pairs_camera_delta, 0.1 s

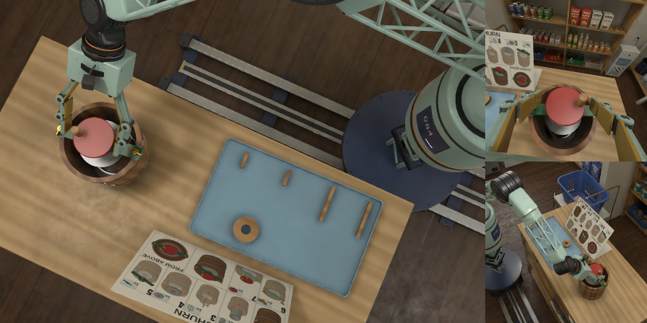R -357 -60 1257, -27 72 63, -92 -39 5, 125. Base. Camera 1506, 1 -14 -99

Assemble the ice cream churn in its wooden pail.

position x=+1 y=-1 z=+0
